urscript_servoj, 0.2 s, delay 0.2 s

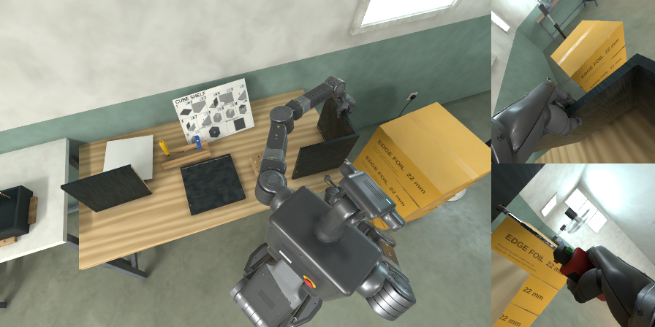R joints 44 -7 -94 55 -34 -94 110, 538 16 820, 66 -34 -67, 63 -24 74, 0, tips 15 37 119, 21 51 122, 5 44 119, -12 47 119, -28 66 109. L joints 82 38 -74 50 91 -63 -24, 654 317 1025, -5 3 -100, -85 53 5, 8, tips 15 -31 124, 22 -55 126, 6 -54 125, -12 -53 121, -27 -52 108. Torso joints 358. Base. Camera -295 1 2033, 34 38 -86, 73 -69 -2
servoj([0.7680, -0.1167, -1.6332, 0.9558, -0.5944, -1.6319, 1.9212]) # right
rq_move(255) # right
set_thumb([0.015, 0.037, 0.119]) # right
set_index([0.021, 0.051, 0.122]) # right
set_middle([0.005, 0.044, 0.119]) # right
set_ring([-0.012, 0.047, 0.119]) # right
set_little([-0.028, 0.066, 0.109]) # right
servoj([1.4387, 0.6699, -1.2861, 0.8732, 1.5917, -1.1026, -0.4237]) # left
rq_move(233) # left
set_thumb([0.015, -0.031, 0.124]) # left
set_index([0.022, -0.055, 0.126]) # left
set_middle([0.006, -0.054, 0.125]) # left
set_ring([-0.012, -0.053, 0.121]) # left
set_little([-0.027, -0.052, 0.108]) # left
set_torso([0.358])
set_base([0.000, 0.000, 0.0000])

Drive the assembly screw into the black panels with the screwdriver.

servoj([0.7683, -0.1076, -1.6171, 0.9851, -0.5797, -1.6226, 1.9171]) # right
set_thumb([0.017, 0.066, 0.105]) # right
set_index([0.019, 0.032, 0.113]) # right
set_middle([0.005, 0.043, 0.119]) # right
set_ring([-0.012, 0.046, 0.119]) # right
set_little([-0.028, 0.065, 0.109]) # right
servoj([1.4381, 0.6683, -1.2903, 0.8761, 1.5889, -1.1051, -0.4132]) # left
rq_move(255) # left
set_thumb([0.023, -0.077, 0.097]) # left
set_index([0.019, -0.032, 0.114]) # left
set_middle([0.005, -0.038, 0.116]) # left
set_ring([-0.011, -0.047, 0.119]) # left
set_little([-0.028, -0.052, 0.108]) # left
set_base([0.000, 0.000, 0.0003])
